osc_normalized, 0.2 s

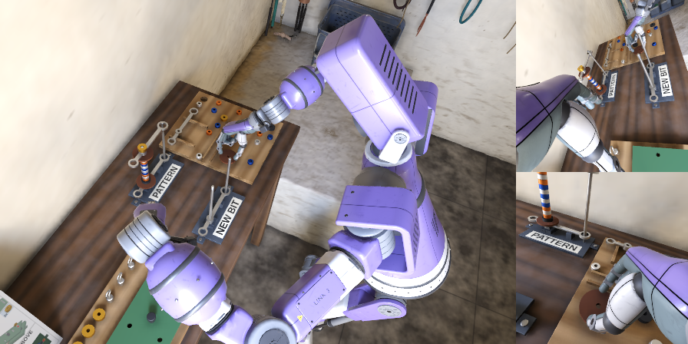R 483 -146 48, 1 37 -93, 100 -3 0, 24, tips 15 19 124, 15 73 126, 6 44 70, -10 40 61. L 479 326 266, 0 0 -100, -47 88 0, 96, tips 15 12 123, 21 -106 124, 4 -106 125, -13 -107 122. Base. Camera 214 745 1156, 11 -61 -78, -93 -34 13

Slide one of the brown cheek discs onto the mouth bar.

[-0.001, 0.073, 0.226, 0.000, 0.000, 0.000, 0.82, 0.000, 0.000, 0.000, 0.000, 0.000, 0.000, 0.000, 0.000, -0.012, 0.000, 0.006, -0.005, 0.000, 0.000, 0.000, 0.000, 0.000, 0.000, -1.00, 0.000, 0.000, 0.000, 0.000, 0.000, 0.000, 0.000, 0.000, 0.000, 0.000, 0.000, 0.000, 0.000, 0.000, 0.000]
